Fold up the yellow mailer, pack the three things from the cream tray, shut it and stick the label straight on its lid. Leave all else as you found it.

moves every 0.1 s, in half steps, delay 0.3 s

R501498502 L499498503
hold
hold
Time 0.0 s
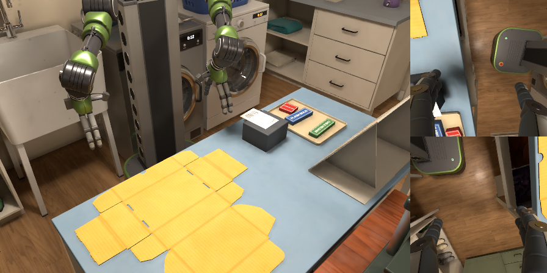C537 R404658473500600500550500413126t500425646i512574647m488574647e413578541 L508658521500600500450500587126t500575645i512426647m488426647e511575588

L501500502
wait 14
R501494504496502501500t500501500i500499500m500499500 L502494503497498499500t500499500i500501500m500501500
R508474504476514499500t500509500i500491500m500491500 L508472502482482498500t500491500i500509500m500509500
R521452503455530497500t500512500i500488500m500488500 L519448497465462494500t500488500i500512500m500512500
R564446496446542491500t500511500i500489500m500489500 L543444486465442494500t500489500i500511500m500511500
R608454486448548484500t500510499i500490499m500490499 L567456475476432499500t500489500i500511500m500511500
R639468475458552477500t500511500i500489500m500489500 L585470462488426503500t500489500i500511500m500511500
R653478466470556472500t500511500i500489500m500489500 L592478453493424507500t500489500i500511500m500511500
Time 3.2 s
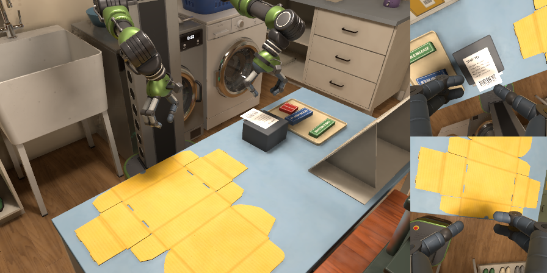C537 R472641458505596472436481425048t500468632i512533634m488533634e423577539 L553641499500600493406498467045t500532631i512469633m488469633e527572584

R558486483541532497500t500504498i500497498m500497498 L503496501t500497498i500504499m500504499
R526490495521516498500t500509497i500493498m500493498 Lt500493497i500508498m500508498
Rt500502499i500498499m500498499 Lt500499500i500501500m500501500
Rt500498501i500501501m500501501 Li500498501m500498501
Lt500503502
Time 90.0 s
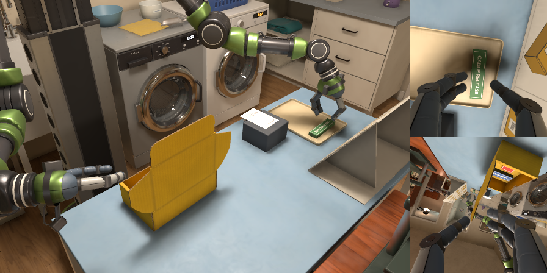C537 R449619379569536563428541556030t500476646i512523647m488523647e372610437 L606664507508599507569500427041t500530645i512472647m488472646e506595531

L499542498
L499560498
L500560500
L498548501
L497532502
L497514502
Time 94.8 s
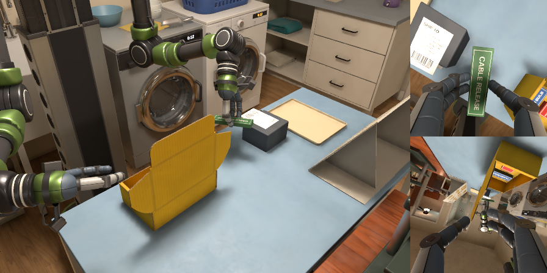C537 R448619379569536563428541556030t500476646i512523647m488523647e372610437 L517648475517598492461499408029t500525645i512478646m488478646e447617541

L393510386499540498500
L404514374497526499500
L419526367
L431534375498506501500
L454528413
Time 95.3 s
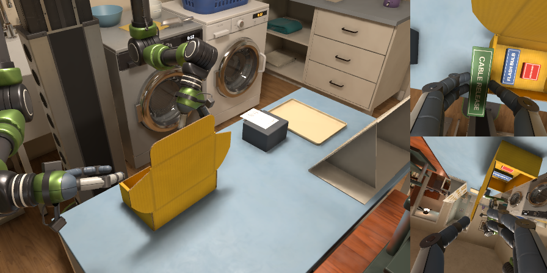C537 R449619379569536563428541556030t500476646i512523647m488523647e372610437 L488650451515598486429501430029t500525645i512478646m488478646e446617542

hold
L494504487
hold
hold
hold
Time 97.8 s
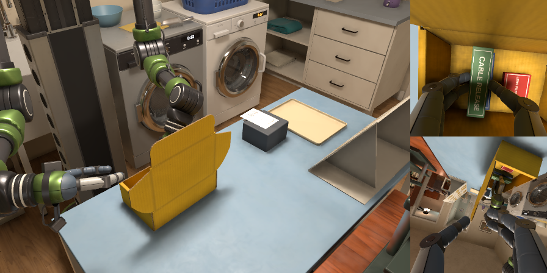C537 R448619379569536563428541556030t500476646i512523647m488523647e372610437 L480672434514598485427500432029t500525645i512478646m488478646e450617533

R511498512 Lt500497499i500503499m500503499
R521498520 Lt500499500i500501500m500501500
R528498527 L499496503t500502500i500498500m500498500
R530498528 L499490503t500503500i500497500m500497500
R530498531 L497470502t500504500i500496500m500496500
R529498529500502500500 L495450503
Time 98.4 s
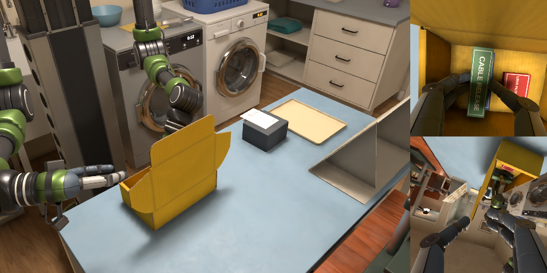C537 R450619380569536563428541556030t500476646i512523647m488523647e372610438 L480672434514598485427500432030t500525645i512478646m488478646e450617534

R529498529 L492434503t500501500i500496500m500496500
R529498529 L491430508t500501501i500500499m500500501
R530498528 L486426533t500497500i500504500m500503500
R529498529 L478426565t500498500i500501500m500502500
R525498527 L470440592t500496499i500502500m500503499
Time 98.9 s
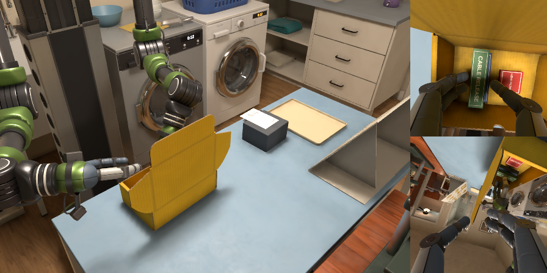C537 R457619387569536562428541557030t500476646i512523647m488523647e373612443 L479663434514598485427500432040t500529645i512473647m488473647e450617534

R521498524 L464458598t500499500i500499500m500499500
R518498519 L472478574m500499500
R516498516
R516500513
R516500513
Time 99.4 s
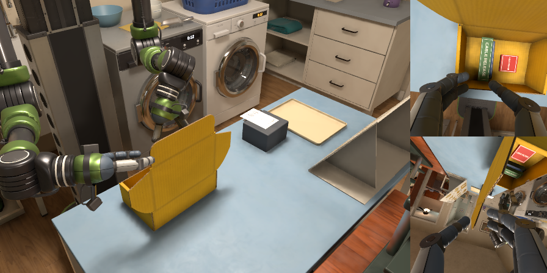C537 R463619392569536562428541557030t500476646i512523647m488523647e374613445 L474650448515598484427500432034t500526645i512475646m488475646e445617545

R516500516
R514498517t500504500i500496500m500496500
R507498514497500499500t500505500i500495500m500495500
R501498512495500496500t500505500i500495500m500495500
R496498508494500494500t500505500i500495500m500495500
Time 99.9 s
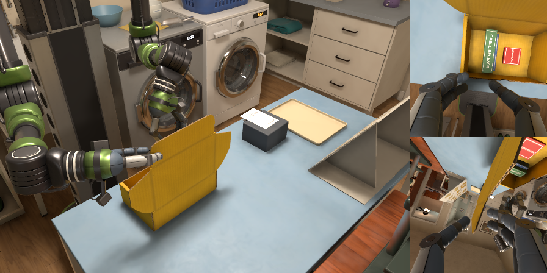C537 R467619395569536562428540557030t500476646i512523647m488523647e375613447 L472649452514598485427500432035t500527645i512474646m488474647e443617549

R494498509493498493500t500505500i500495500m500495500
R489500512489498491500t500505500i500495500m500495500
R483502518485498488500t500505500i500495500m500495500
R479502523481496486500t500505500i500495500m500495500
R477502527477496484500t500501500i500499500m500495500
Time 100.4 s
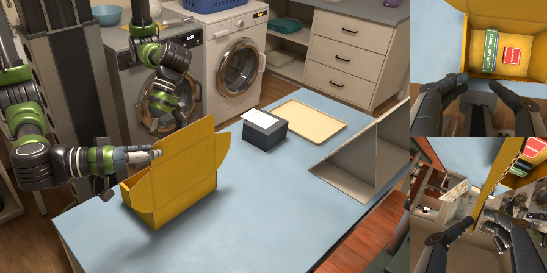C537 R467619397570536561429544555016t500483646i512516647m488516647e374614448 L472649452514598485427500432035t500527645i512474646m488474647e443617549

R474510529467494476500m500495500
R470518534455492468500m500495500
R472522533446492462500t500504498i500497499m500499499
R477522530442492459500t500509497i500494498m500497498
R483524521442494459500t500513495i500491497m500495497
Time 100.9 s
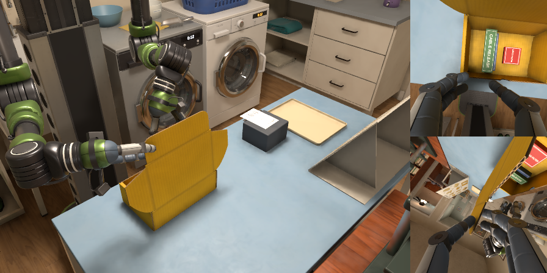C537 R463620402573538557434560545008t500486646i512513647m488509647e370615454 L472649452514598485427500432035t500527645i512474646m488474647e443617549

R488524515442494459500t500515494i500490496m500494497
R494528509440496461500
R497528507438496462500t500514494i500492497m500498499
R499530503438498462500
R498530501438498462500
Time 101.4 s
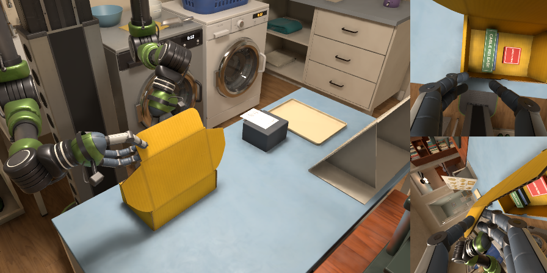C537 R458624407582536545456589509005t500485646i512512647m488503644e367616461 L472649452514598485427500432035t500527645i512474646m488474647e443617549

R500530500440500461500
R502528499440502461500t500512496i500496499
R503526498441504462500
R504524495443504466500m500498499
R503518498460504476500
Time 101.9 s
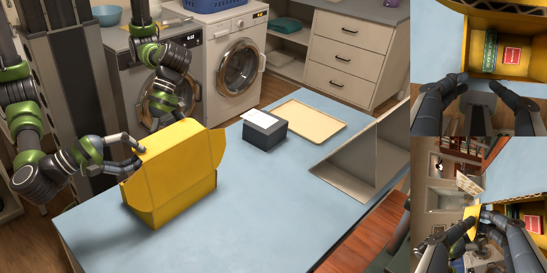C537 R458629408591527531485592464001t500487645i512509646m488501643e367616461 L472649452514598485427500432035t500527645i512474646m488474647e443617549

R502510499482502491500t500508497i500497499
R500498500514498510500t500503499i500499500m500499500
R500490500537496526500t500499500i500501500m500501500
R500482500552496535500t500498500i500502500m500502500
R502480499557496539500t500497500i500504500m500503500
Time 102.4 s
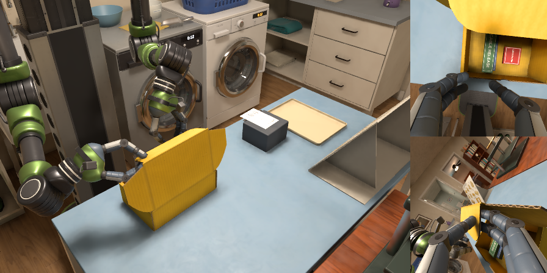C537 R459633407597514521503576435001t500488645i512509646m488503644e368616458 L472649452514598485427500432035t500527645i512474646m488474647e443617549

R503478498557498539500t500497500i500505500m500505500
R506478494557498539500t500492499i500509500m500513501
R509476492559500538500t500491500m500513502
R506476487558500536500t500492500m500511502
R484480469547502531500i500503500
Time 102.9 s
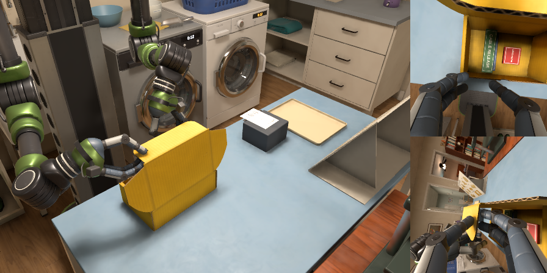C537 R459629406591527531485592465009t500483646i512512646m488506644e367616459 L472649452514598485427500432035t500527645i512474646m488474647e443617549

R458484448534502523500t500496500i500506501m500508501
R438490436521502513500t500498500i500507500m500507500
R432496437m500506500
R451498458i500503500
R476498482
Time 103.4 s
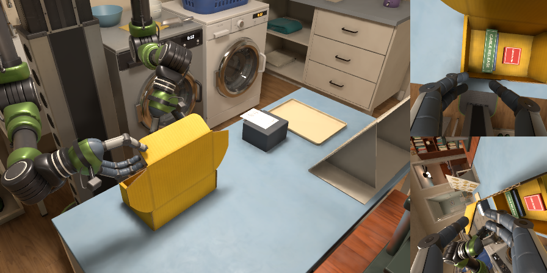C537 R457625401583535543460592502030t500473645i512521646m488520646e368616456 L472649452514598485427500432035t500527645i512474646m488474647e443617549

hold
hold
hold
hold
B496499500
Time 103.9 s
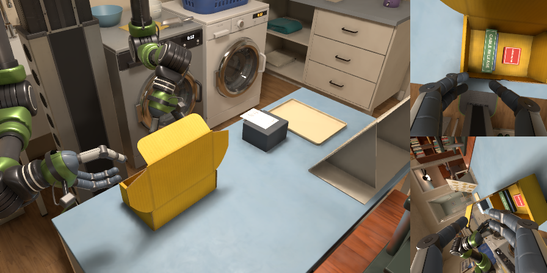C537 R448625392582535545458591506037t500472645i512526647m488526646e368615451 L472649452514598485427500432035t500527645i512474646m488474647e443617549

B485495500
B469490499
B456486499
B451484499
B453485499
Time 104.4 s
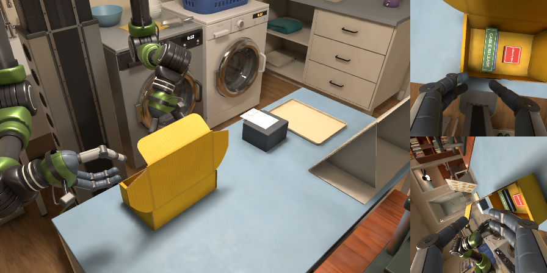C537 R447625393582536545458590506037t500472645i512526647m488526646e366615452 L471650453514598485427500432035t500527645i512474646m488474647e441617550

B461488499
B475492500
hold
hold
hold
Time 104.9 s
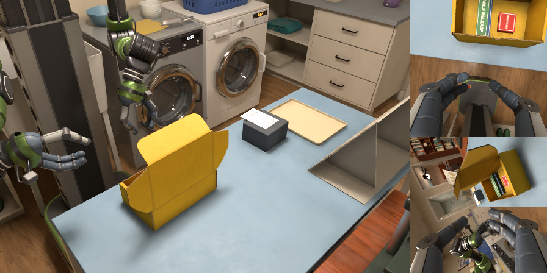C537 R422624408583535544459591505037t500472645i512526647m488526646e345615466 L447648467515598484427500432035t500527645i512474646m488474647e420617563

hold
hold
hold
hold
hold
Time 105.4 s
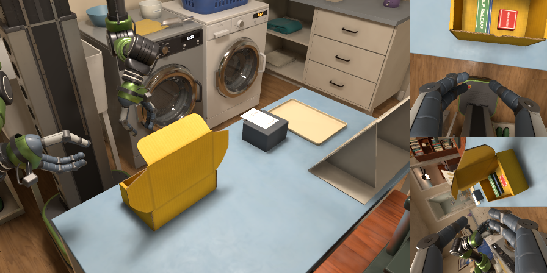C537 R424625407582536544458590506037t500472645i512526647m488526646e343615466 L448650467514598485427500432035t500527645i512474646m488474647e418617564

hold
hold
hold
hold
R511498491478494500500 L536486493489510495500
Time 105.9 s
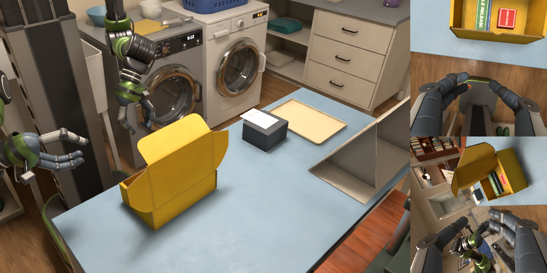C537 R422625408582535544458591506037t500472645i512526647m488526646e343615467 L447649468514598485427500432035t500527645i512474646m488474647e418617564

R526500478455488501500 L578476480481522489500
R537500468440482499500 L607468470474530486500
R538500467435482500500 L613466468473532484500
R536500467435482500500 L612466469473530484500
R535498470435482500500 L608464471473530484500
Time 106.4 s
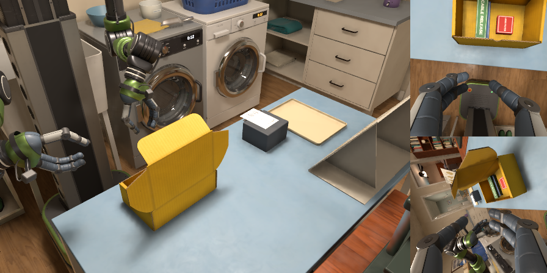C537 R424625407581540542458591494037t500472645i512526647m488526646e344614463 L452647466516596479423499436035t500527645i512474646m488474647e418617562

R535498470436482502500 L608464471473530484500
R535500470436482502500 L611466472473532484500
R535502470436482502500 L613466471470532484500
R537502468435482500500 L613466471470532484500
R535500470435482500500 L610466470473530484500
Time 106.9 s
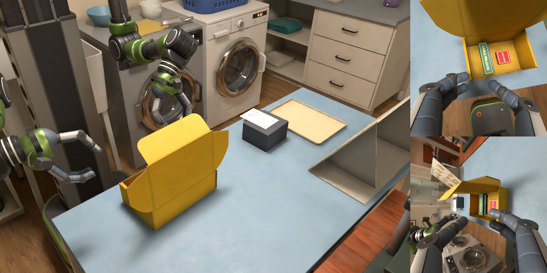C537 R432626398576558528463575446037t500472645i512526647m488526646e350610453 L478640458519587455410497457035t500527645i512474646m488474647e427617551

R535500470435482500500 L610466470473530484500
R533500471435482500500 L610464470476526485500
R535502470438482501500 L604466472479522487500
R537504466440484499500 L572476481488514493500
R539502465445486501500
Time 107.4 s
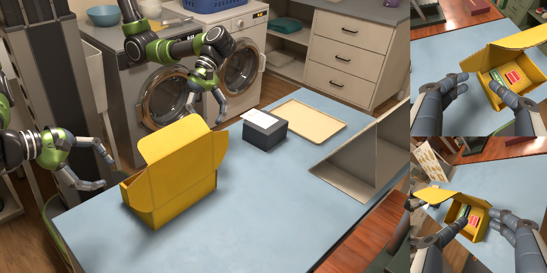C537 R441627390574567507473538412037t500472645i512526647m488526646e356606448 L503632450514573433402501481035t500527645i512474646m488474647e445612540

R527502475462490501500 L506496498
hold
hold
hold
hold
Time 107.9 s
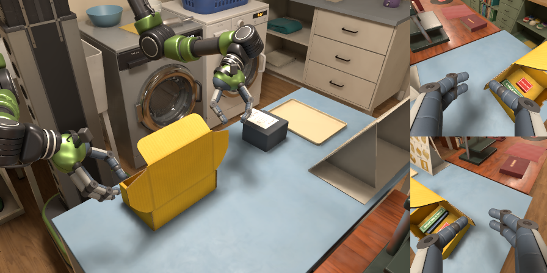C537 R450628382574566486485495401037t500472645i512526647m488526646e361604446 L518628446510566425401505491035t500527645i512474646m488474647e457607535

hold
hold
R506512520502496503500 L481512493504504502500
R514526536506492506500 L466526484506508506500
R522534541507492507500 L462534479507510507500
R523530531506494506500 L468530478506508506500
